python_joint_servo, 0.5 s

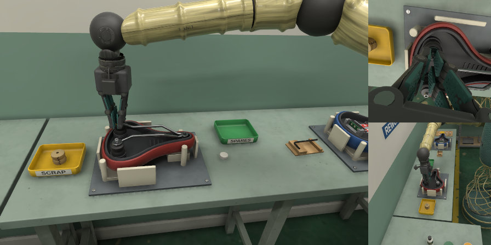R joints 102 -10 77 70 110 79 95, 689 368 122, -7 2 -100, -32 -95 0, 9. Torso joints 595. Camera 87 383 511, 78 -27 -56, -30 -95 5
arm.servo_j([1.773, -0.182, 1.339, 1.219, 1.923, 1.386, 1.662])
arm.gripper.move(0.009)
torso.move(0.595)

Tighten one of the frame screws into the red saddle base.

arm.servo_j([1.854, -0.203, 1.231, 1.219, 2.027, 1.257, 2.644])
arm.gripper.move(0.000)
